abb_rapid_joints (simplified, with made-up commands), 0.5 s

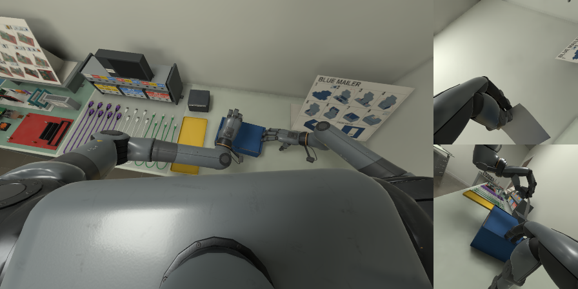R joints -15 62 -19 100 118 -42 -86, 367 -305 871, 10 27 -96, 47 84 28, 96, tips 17 -11 123, 29 103 124, 6 104 124, -18 104 121. L joints 39 24 -93 105 115 79 -82, 454 -109 1012, 85 -24 -47, -41 27 -87, 0, tips 16 -40 123, 24 -52 124, 6 -53 124, -13 -48 120. Torso joints 840. Base. Head -3 69. Camera 104 -2 1569, 36 -2 -93, -5 -100 0
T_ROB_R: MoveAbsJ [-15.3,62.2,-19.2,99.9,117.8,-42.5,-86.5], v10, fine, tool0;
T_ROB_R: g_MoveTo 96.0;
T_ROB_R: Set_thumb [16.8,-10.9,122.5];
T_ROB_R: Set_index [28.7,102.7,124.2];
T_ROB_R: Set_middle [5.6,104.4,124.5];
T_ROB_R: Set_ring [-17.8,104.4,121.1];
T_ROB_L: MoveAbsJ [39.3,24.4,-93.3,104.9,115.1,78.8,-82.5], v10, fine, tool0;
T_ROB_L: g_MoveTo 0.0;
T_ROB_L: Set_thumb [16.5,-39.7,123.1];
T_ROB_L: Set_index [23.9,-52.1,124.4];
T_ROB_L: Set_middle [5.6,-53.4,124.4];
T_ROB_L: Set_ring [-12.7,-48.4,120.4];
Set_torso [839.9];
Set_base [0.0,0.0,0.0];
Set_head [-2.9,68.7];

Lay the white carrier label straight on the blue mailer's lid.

T_ROB_R: MoveAbsJ [-14.0,62.7,-21.3,99.4,115.6,-41.7,-84.1], v20, fine, tool0;
T_ROB_R: g_MoveTo 82.3;
T_ROB_R: Set_thumb [16.9,-10.9,122.7];
T_ROB_R: Set_index [27.6,93.3,126.7];
T_ROB_R: Set_middle [5.6,94.7,127.3];
T_ROB_R: Set_ring [-17.8,104.2,121.2];
T_ROB_L: MoveAbsJ [37.1,18.0,-96.0,100.2,112.6,79.5,-84.2], v150, fine, tool0;
T_ROB_L: Set_thumb [17.6,-47.4,120.7];
T_ROB_L: Set_index [23.2,-46.6,122.5];
T_ROB_L: Set_middle [5.6,-51.7,123.2];
T_ROB_L: Set_ring [-12.8,-48.3,120.4];
Set_torso [838.8];
